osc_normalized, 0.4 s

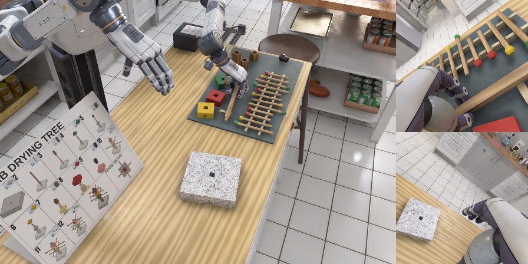R 679 -205 387, 0 0 -100, 95 31 0, 96, tips 15 -12 123, 21 106 124, 4 106 125, -13 107 122, -28 104 102. L 608 256 33, 1 0 -100, -89 -46 -1, 13, tips 15 -32 125, 24 -60 126, 7 -60 126, -10 -40 66, -22 -39 59. Base. Camera 1229 -622 882, -48 52 -70, 73 68 1

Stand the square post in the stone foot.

[0.000, 0.000, 0.000, 0.000, 0.000, 0.000, -1.00, 0.000, 0.000, 0.000, 0.000, 0.000, 0.000, 0.000, 0.000, 0.000, 0.000, 0.000, 0.000, 0.000, 0.000, 0.000, 0.032, -0.059, 0.163, -0.058, -0.034, 0.000, 1.00, 0.022, -0.178, -0.078, -0.013, 0.092, -0.037, -0.010, 0.070, -0.043, 0.000, 0.001, -0.030, 0.006, 0.000, -0.020, 0.000, 0.000, 0.000]
